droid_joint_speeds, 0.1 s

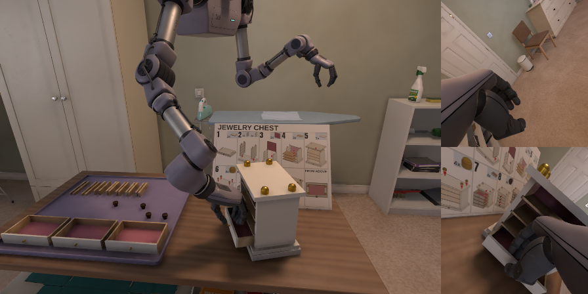R joints 0 35 54 92 -59 -101, 334 -456 884, 7 10 -99, 61 78 12, 17, tips 15 31 124, 22 63 125, 5 63 125, -12 62 122, -32 64 110. L joints -3 8 129 6 -83 -1, 447 300 1191, 11 6 -99, -99 8 -10, 25, tips 15 -27 124, 22 -67 125, 5 -66 125, -13 -67 122, -32 -68 110. Torso joints 734. Base. Camera 620 -991 1329, -47 81 -35, 87 50 -2

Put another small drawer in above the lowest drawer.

[-0.36, 0.17, 0.65, -0.08, -0.10, 0.15, 0.82, 0.000, 0.000, 0.000, 0.000, 0.000, 0.000, 0.000, 0.000, 0.000, 0.000, 0.000, 0.000, 0.000, 0.000, 0.000, 0.01, 0.02, 0.00, 0.01, 0.00, 0.01, 0.74, 0.000, 0.000, 0.000, 0.000, 0.000, 0.000, 0.000, 0.000, 0.000, 0.000, 0.000, 0.000, 0.000, 0.000, 0.000, 0.000, 0.000, 0.000, 0.00]
